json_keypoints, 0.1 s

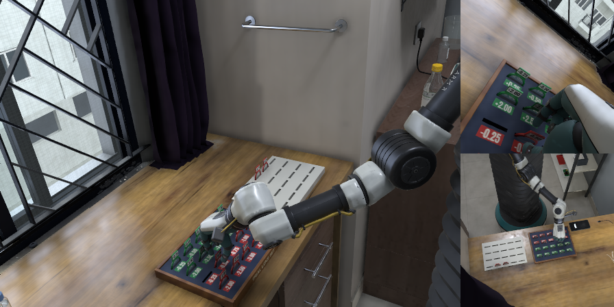R 587 -297 803, 4 -4 -100, 68 -73 5, 13, tips 15 27 124, 15 66 126, 7 44 71, -10 41 62, -21 39 58. Base. Camera 620 498 1531, -10 -86 -50, -98 16 -9
{"arm": {"points": [582.3, -293.2, 922.4, 575.4, -285.4, 801.7, 597.9, -309.6, 803.4], "thumb": [15.4, 27.0, 124.0], "index": [15.3, 66.5, 125.7], "middle": [6.7, 43.7, 71.0], "ring": [-10.1, 41.4, 62.5], "little": [-21.2, 39.1, 58.3]}, "base": [0.0, 0.0, 0.000]}

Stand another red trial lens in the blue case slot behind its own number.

{"arm": {"points": [581.8, -293.8, 935.4, 575.1, -286.1, 814.7, 597.4, -310.2, 816.4], "thumb": [15.4, 27.2, 124.0], "index": [15.3, 65.9, 125.7], "middle": [6.2, 43.8, 72.8], "ring": [-10.2, 41.5, 63.7], "little": [-20.6, 39.1, 58.7]}, "base": [0.1, 0.2, 0.000]}
